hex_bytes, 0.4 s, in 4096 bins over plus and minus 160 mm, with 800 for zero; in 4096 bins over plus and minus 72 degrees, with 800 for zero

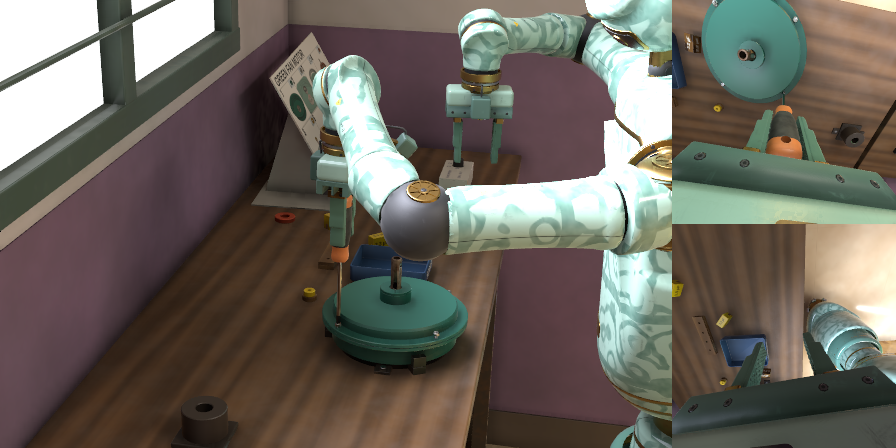R 251 610 1857, 0 100 0, 100 0 -4, 52. L 16 600 1469, -2 100 -1, -29 -2 -96, 32. Base. Camera 801, 0 37 93, 100 -1 0

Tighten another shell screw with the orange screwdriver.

8008008008008008008647F37FE801800801BA4CB5800800800
